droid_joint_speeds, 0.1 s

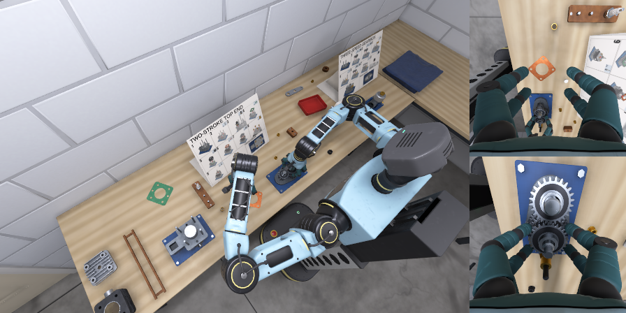R joints 79 20 -93 118 -103 89 -86, 322 -1 80, 1 -1 -100, 100 7 1, 45, tips 19 -30 130, 19 32 131, -19 34 131, -19 -32 131. L joints 112 82 -97 129 101 -99 -133, 359 303 220, 0 0 -100, 100 -1 0, 53, tips 19 35 131, 19 -35 131, -19 -35 131, -19 35 131. Torso joints 657. Base. Camera 159 538 1068, 34 -31 -88, -61 -79 4

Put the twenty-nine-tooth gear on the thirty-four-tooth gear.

[0.00, 0.00, 0.00, 0.00, 0.00, 0.00, 0.00, 0.47, -0.010, -0.059, 0.000, 0.000, 0.050, 0.000, 0.000, 0.051, 0.001, 0.000, -0.050, 0.000, 0.00, 0.00, 0.00, 0.00, 0.00, 0.00, 0.00, 0.53, 0.000, 0.000, 0.000, 0.000, 0.000, 0.000, 0.000, 0.000, 0.000, 0.000, 0.000, 0.000, 0.000, 0.000, 0.000, 0.00]
